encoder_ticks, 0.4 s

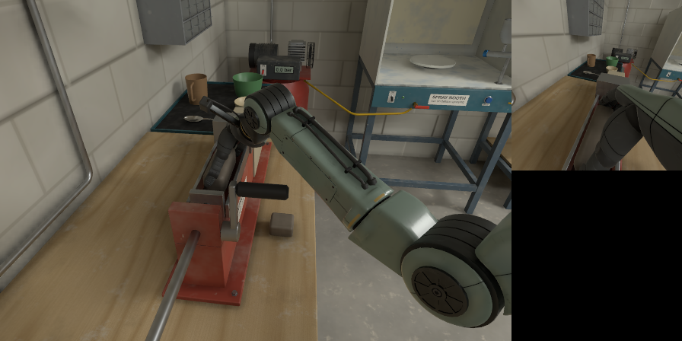R joints -47 29 82 -10 -66 57, 590 541 162, 0 50 -87, 100 0 0, 115, tips 20 -22 142, 27 134 145, 5 133 147, -16 133 143. Torso joints 798. Camera -38 362 565, 83 12 -55, 14 -99 -1
1518,2381,2977,1932,1300,2699,115,20,-22,142,27,134,145,5,133,147,-16,133,143,798

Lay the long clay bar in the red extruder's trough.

1518,2386,2991,1932,1279,2697,115,20,-26,140,27,137,142,5,137,144,-16,137,140,798
